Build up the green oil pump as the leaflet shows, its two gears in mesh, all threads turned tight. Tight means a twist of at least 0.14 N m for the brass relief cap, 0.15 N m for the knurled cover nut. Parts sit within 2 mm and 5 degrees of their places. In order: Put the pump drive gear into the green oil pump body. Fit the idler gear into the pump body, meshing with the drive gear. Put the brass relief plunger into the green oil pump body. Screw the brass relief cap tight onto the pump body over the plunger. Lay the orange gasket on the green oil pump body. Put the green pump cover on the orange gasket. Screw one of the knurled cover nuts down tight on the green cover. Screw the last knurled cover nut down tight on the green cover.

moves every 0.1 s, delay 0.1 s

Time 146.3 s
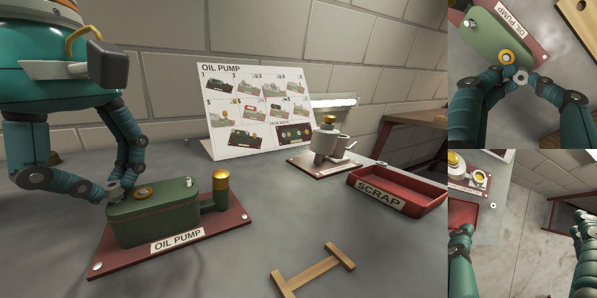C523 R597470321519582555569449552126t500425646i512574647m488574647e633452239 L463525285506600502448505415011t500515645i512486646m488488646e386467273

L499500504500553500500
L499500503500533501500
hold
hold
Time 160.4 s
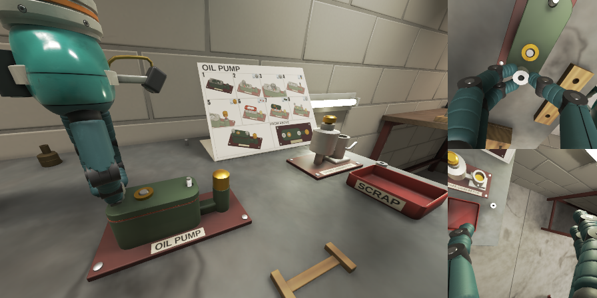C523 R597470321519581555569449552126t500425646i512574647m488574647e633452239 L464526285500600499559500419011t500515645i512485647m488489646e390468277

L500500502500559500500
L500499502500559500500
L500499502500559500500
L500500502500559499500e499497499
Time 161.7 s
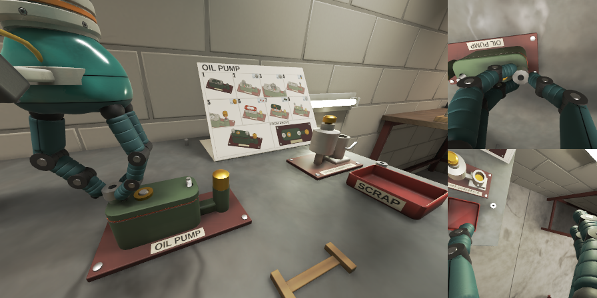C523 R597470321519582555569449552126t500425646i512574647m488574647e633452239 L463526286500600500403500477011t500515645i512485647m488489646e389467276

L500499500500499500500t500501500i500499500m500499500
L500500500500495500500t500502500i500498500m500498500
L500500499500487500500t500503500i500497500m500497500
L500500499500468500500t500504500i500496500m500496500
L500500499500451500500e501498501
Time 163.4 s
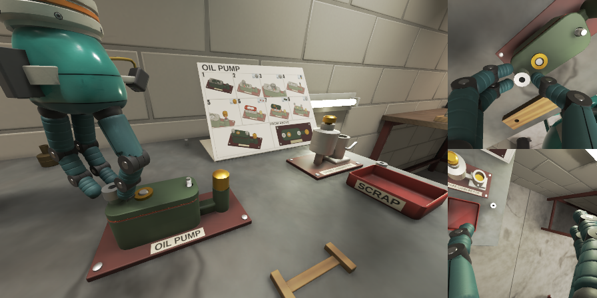C523 R597470321519582555569449552126t500425646i512574647m488574647e633452239 L464526286500600500598499478023t500520646i512480646m488481647e390468276

L500500501501441500500
L500499501500441500500
L499499500500441500500
L499500500500441500500
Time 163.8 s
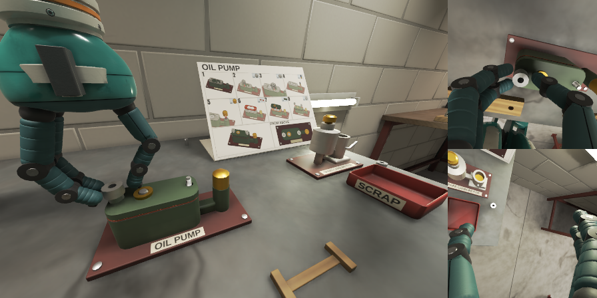C523 R597470321519582555569449552126t500425646i512574647m488574647e633452239 L464525286500600500578500562024t500521646i512480646m488481647e390468277

L499500501500441500500e500499499
L499500500500441500500
L499500500501441500500
L499501500501441500500
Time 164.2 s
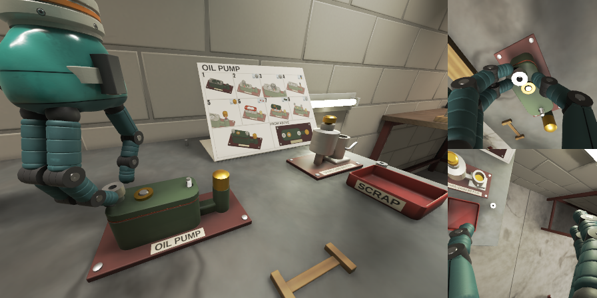C523 R597470321519581555569449552126t500425646i512574647m488574647e633452239 L463525286500600500500500600024t500521646i512480646m488481647e390468276

L499500500500441500500e500499500
L499500499500441500500
L499500499500441500500
L500500499500445500500
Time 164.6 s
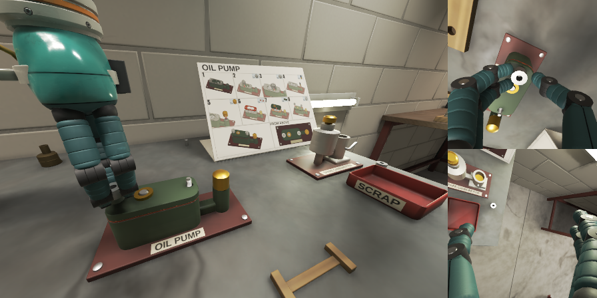C523 R597470321519582555569449552126t500425646i512574647m488574647e633452239 L463525286500600500423500563024t500521646i512480646m488481647e389469276

L500500500500466500500
L500500500500488500500
hold
hold
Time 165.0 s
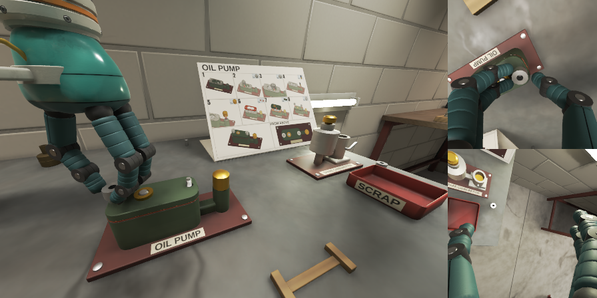C523 R597470321519582555569449552126t500425646i512574647m488574647e633452239 L463526286500600499401500515024t500521646i512480646m488481647e389470276

Lt500495500i500504500m500504500
L500500500500501500500t500494500m500505500
Lt500494500i500504500m500505500
L500500500500503500500t500494500i500500501m500505500
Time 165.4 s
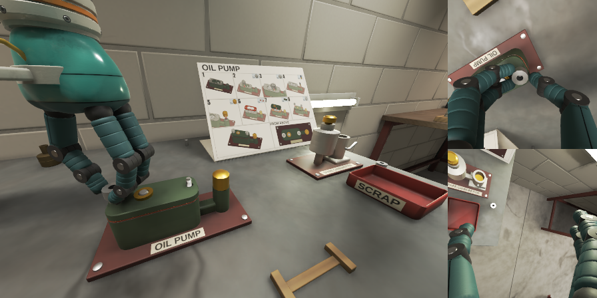C523 R597470321519582555569449552126t500425646i512574647m488574647e633452239 L463526286500600499401500516016t500516646i512482647m488484647e389470276

L500500500500508500500t500494500i500499500m500505500
L500500501500516500500t500496498i500503499m500502499e500496500
L501500501500533500500t500492495i500508497m500506497
L501500501500550500500t500490494i500509497m500508496
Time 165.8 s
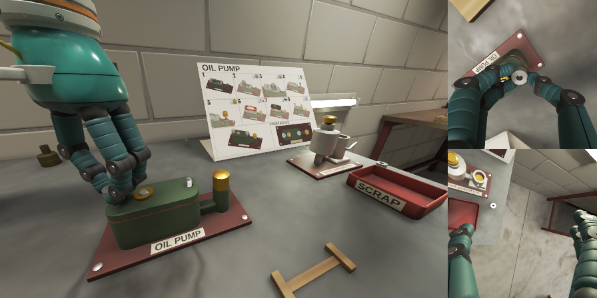C523 R597470321519581555569449552126t500425646i512574647m488574647e633452239 L463525286500600500406500535013t500514646i512482647m488485647e389469276

L501500500500557500500
L500500500500559500500t500489496m500508497
L500500500499559500500i500508498m500509497
L500500500499559501500t500488495i500509497e501497502
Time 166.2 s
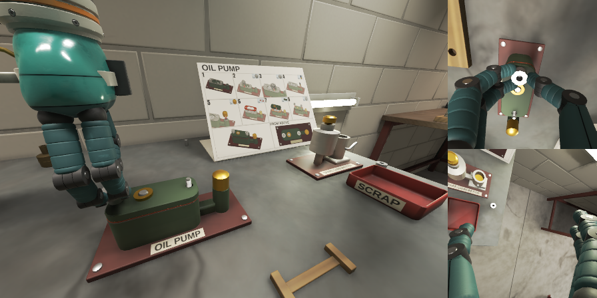C523 R597470321519582555569449552126t500425646i512574647m488574647e633453239 L463526286500600500465500594011t500513645i512484646m488486646e389469276

L500500500500558501500t500487494i500510497m500511496
L499500500500558500500t500486493m500512495
L499499500500559500500
L499500500500559500500t500486494
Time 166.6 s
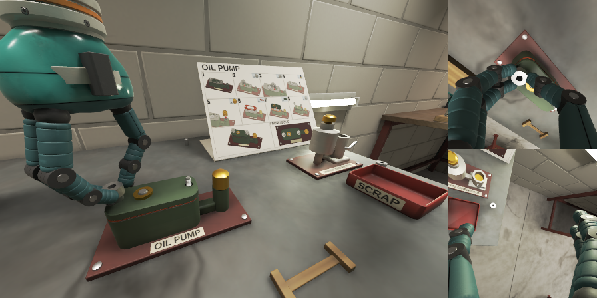C523 R597470321519582555569449552126t500425646i512574647m488574647e633452239 L464525286500600500550500587010t500513645i512485646m488486646e390468277

L498500500500559501500e500496500
L498499500500558501500
L498500500500558500500
L498500501500558500500
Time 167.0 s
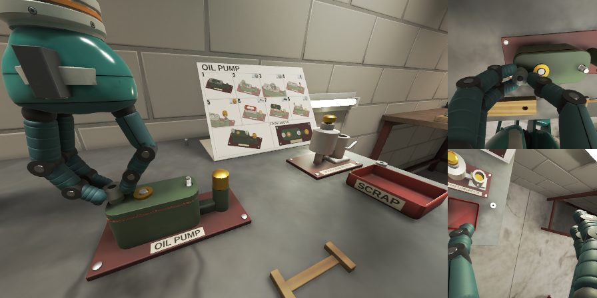C523 R597470321519581555569449552126t500425646i512574647m488574647e633452239 L464526285500600500599500516010t500513645i512485646m488487646e390468277

L498499501500559500500
L498500501500559501500
L498500502500558500500e499496499
L498500502500558500500
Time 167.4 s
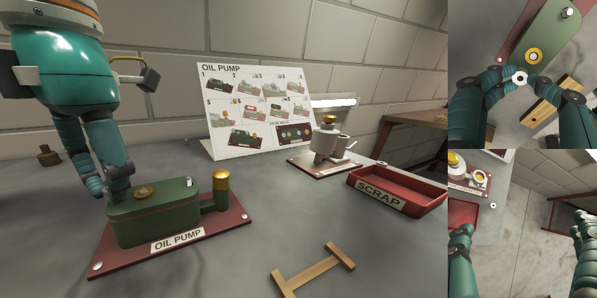C523 R597470321519581555569449552126t500425646i512574647m488574647e633452239 L464526285500600500575500434010t500513645i512485646m488487646e390468277

L498500502500559500500
L498500502500559500500
L499500503500559500500
L499500503500558500500
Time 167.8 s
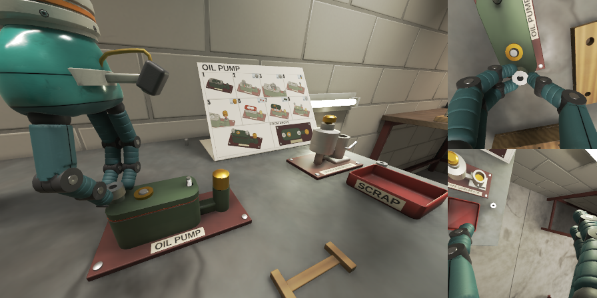C523 R597470321519582555569449552126t500425646i512574647m488574647e633452239 L463526285500600500496500400010t500514645i512485646m488487646e389468276

L499500503500558500500m500510496e500496500
L499500503500558500500
L500500502500559500500
L500500502500555500500
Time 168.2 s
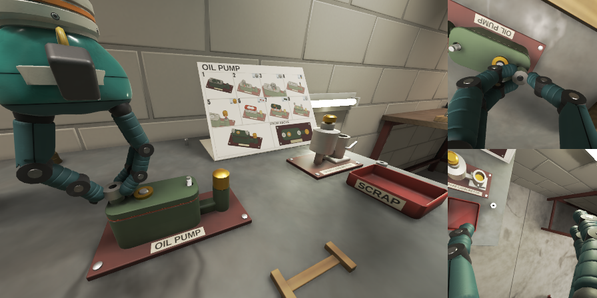C523 R597470321519582555569449552126t500425646i512574647m488574647e633452239 L463526285500600499420500440010t500513645i512485646m488487646e389467276

L500500502500534500500
hold
hold
L500500501500500500500
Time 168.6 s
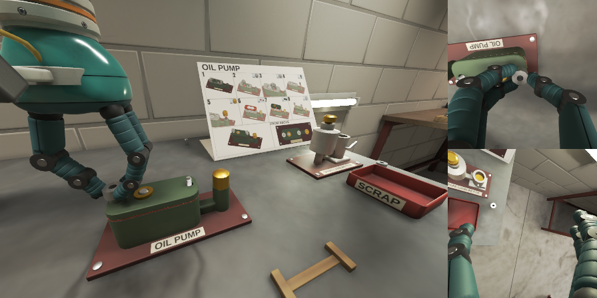C523 R597470321519581555569449552126t500425646i512574647m488574647e633452239 L463526286500600500403500477010t500513645i512485646m488487646e389467276

hold
hold
Lt500488495i500507497m500507497
L500500501501498500500t500496498i500502499m500503499
L500500501501494500500t500501500i500499500m500499500
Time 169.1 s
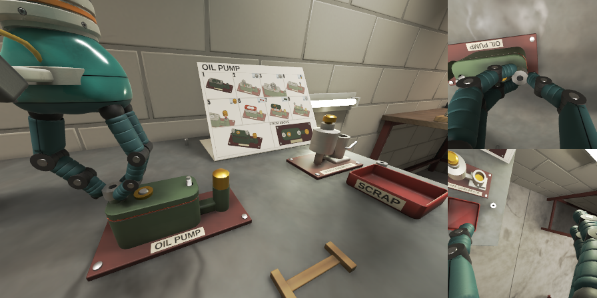C523 R597470321519581555569449552126t500425646i512574647m488574647e633452239 L463526286500600499403500477011t500514645i512485646m488487646e389467276

L501500500500486500500t500502500i500498500m500498500
L501500500500468500500t500503500i500497500m500497500
L500500500500450500500t500504500i500496500m500496500e501498500
L500500499500442500500m500497500
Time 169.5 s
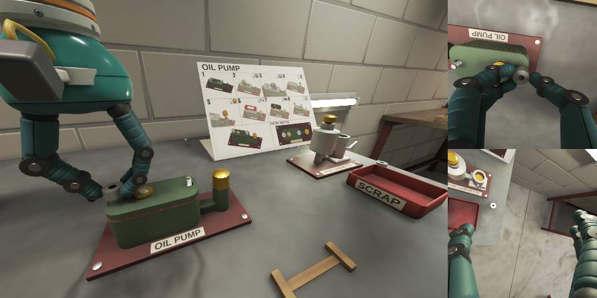C523 R597470321519582555569449552126t500425646i512574647m488574647e633452239 L463526286500600500416500445017t500517646i512482646m488484646e389467276

L501500499501441500500i500499500
L501500499501441500500t500502500
L501500500500441500500t500501500m500499500e501499501
L501500500500441500500
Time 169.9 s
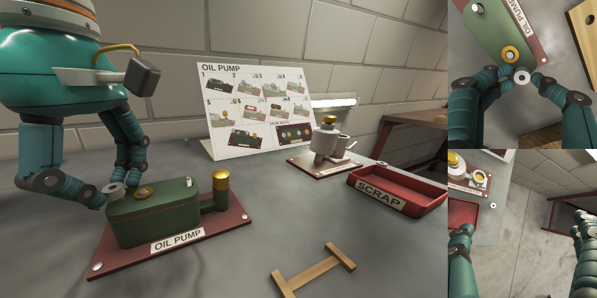C523 R597470321519582555569449552126t500425646i512574647m488574647e633452239 L463526285500600500490500401022t500520646i512480646m488482646e389468276

L501500500501441500500
L501500500501440500500m500499500
L501500500500441499500e500499500
L500500501500441499500
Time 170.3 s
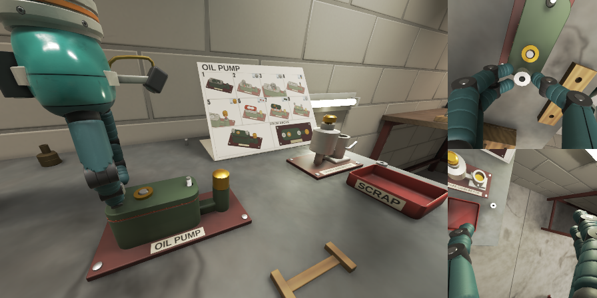C523 R597470321519582555569449552126t500425646i512574647m488574647e633452239 L464526285500600500572500430023t500520646i512480646m488481646e390468277

L500500501501441500500
L500500501501440501500
L500500501500441500500
L500500501500441500500e500499500
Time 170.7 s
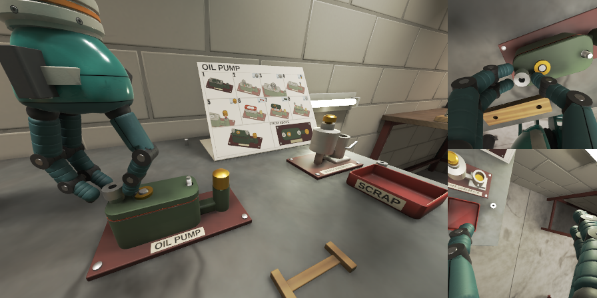C523 R597470321519582555569449552126t500425646i512574647m488574647e633452239 L464526286500600500599500512023t500520646i512480646m488481646e390468277

L499500501501441500500
L500499501501440500500
L499500500500440500500
L499500501500441500500e499499499
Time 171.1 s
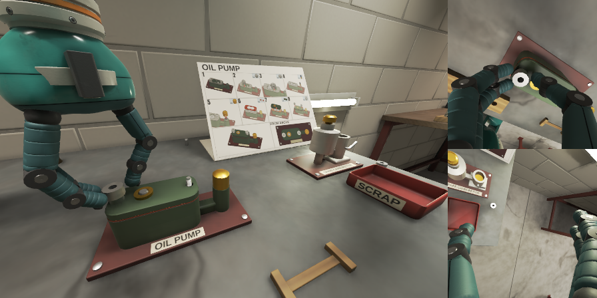C523 R597470321519582555569449552126t500425646i512574647m488574647e633452239 L464526286500600500553500585023t500520646i512480646m488481646e390469277

L499500501501441500500
L499500500501440500500
L499501499500445500500
L499500500500465500500
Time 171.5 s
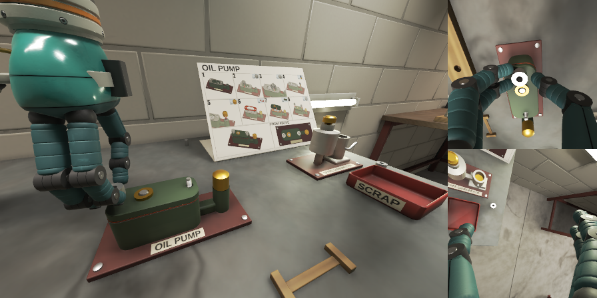C523 R597470321519582555569449552126t500425646i512574647m488574647e633453239 L463526286500600500467500594023t500520646i512480646m488480646e390469276

L500500500
hold
hold
Lt500494500i500505500m500504500
hold
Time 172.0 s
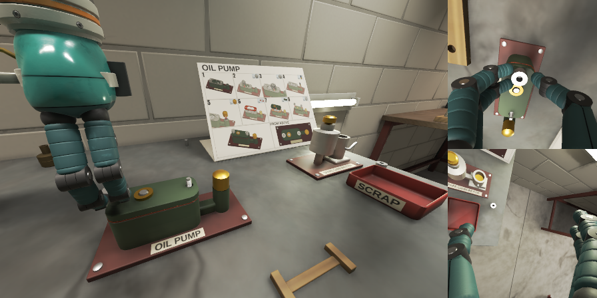C523 R597470321519582555569449552126t500425646i512574647m488574647e633453239 L463526286500600500449500586023t500520646i512480646m488480646e390470276

L500500500500501500500t500494500i500505500m500504500
L500500500500503500500t500494500i500500499m500499500
L500500501500508500500t500495498i500504499m500503499
L500500501500516500500t500486493i500511496m500511496
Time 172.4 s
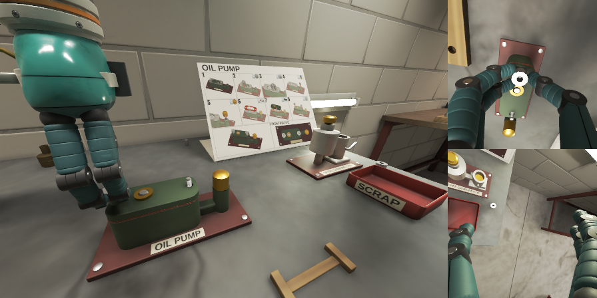C523 R597470321519582555569449552126t500425646i512574647m488574647e633452239 L463526286500600500451500587015t500515646i512483647m488483647e390470276

L501500500500531500500t500479489i500518493m500518493e500496501
L501500500500546500500t500484492i500514495m500514495
L501499499499552500500t500486493i500512496
L501499499499554500500i500511496
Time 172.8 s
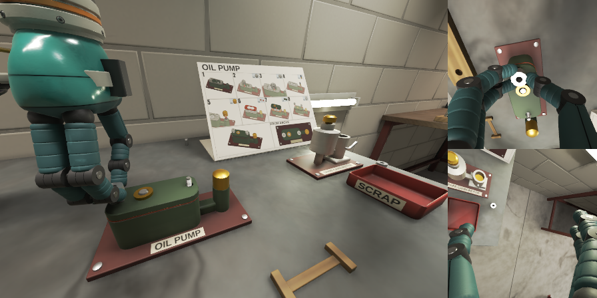C523 R597470321519582555569449552126t500425646i512574647m488574647e633452239 L463526286500600500494500600010t500512645i512486646m488485646e390469277

L500500499500554500500t500483491i500513495m500514495
L500499499500554500500t500480490i500514494m500515494
L499499499500554500500t500478488i500516493m500517493e500496500
L499500499500554500500
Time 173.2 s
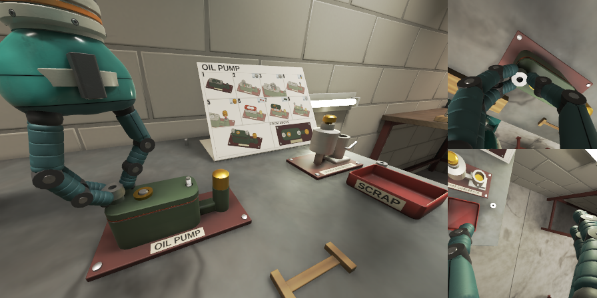C523 R597470321519582555569449552126t500425646i512574647m488574647e633452239 L464526286500600500568500573010t500513645i512487646m488485646e390469277

L499499499500553501500i500515493
L498499499500554501500m500516493
L498499500499554500500
L497499500499554500500
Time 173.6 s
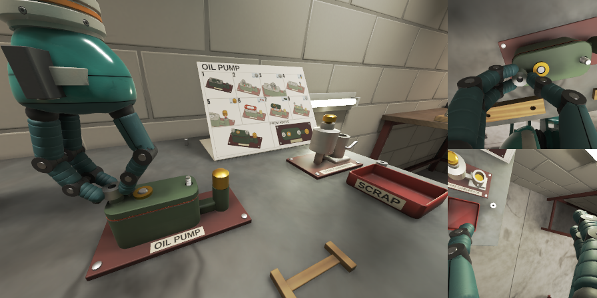C523 R597470321519582555569449552126t500425646i512574647m488574647e633452239 L464526286500600500600500501009t500513645i512487646m488486646e390468277

L497499500500554500500e498496498
L497499501500554500500
L497499501500554500500
L497499501500553500500
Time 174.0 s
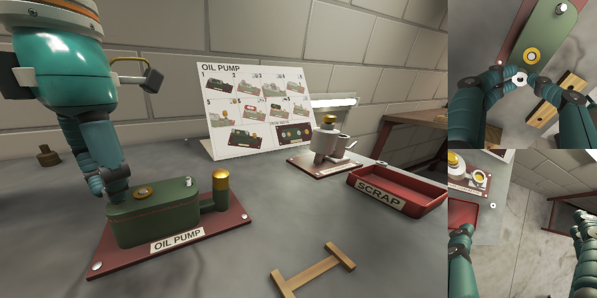C523 R597470321519581555569449552126t500425646i512574647m488574647e633452239 L464526285501600499569499427009t500513645i512487645m488486646e390468277

L497499502501553501500
L497499502501551501500e499496499
L498499502500532500500
hold
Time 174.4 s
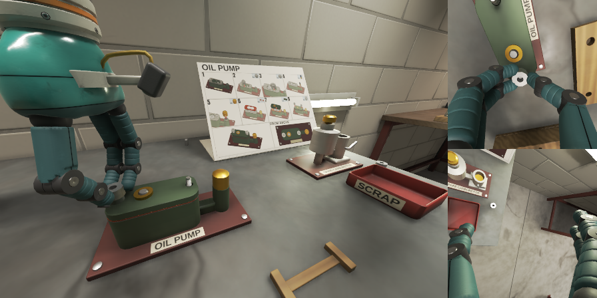C523 R597470321519581555569449552126t500425646i512574647m488574647e633452239 L464526285500600500497500400009t500513645i512487646m488487646e390468277

hold
hold
L499499502501508500500
L499499502501516500500
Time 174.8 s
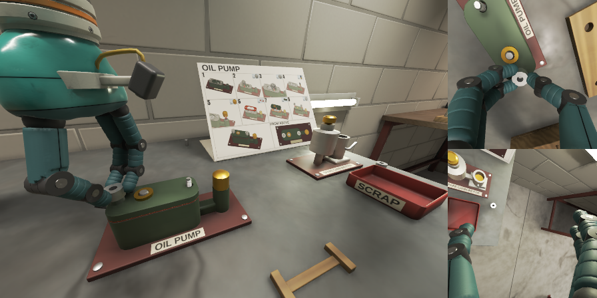C523 R597470321519582555569449552126t500425646i512574647m488574647e633453239 L464526285500600499487499401009t500513645i512487646m488487646e389468276

L499499503500523500500
L499499503500526500500
L499499502501517500500
hold
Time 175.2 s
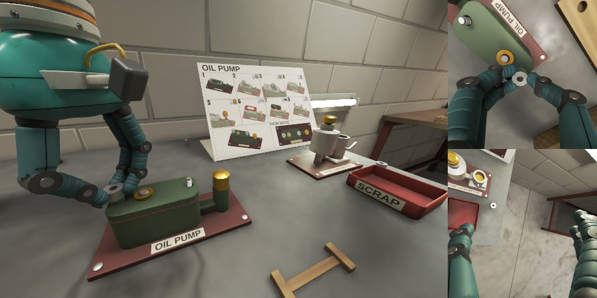C523 R597470321519581555569449552126t500425646i512574647m488574647e633453239 L463526285500600499457500410009t500513645i512486646m488487645e389468276

hold
L500499502500508500500
L500499503500517500500
L500499503500523500500
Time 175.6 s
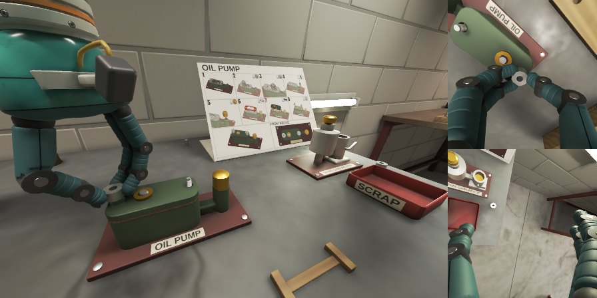C523 R597470321519581555569449552126t500425646i512574647m488574647e633452239 L463526285500600500449500414009t500513645i512486646m488487645e389468276

L500499502500526500500i500517493m500513494
L500499502501518500500
hold
Li500520492m500511495
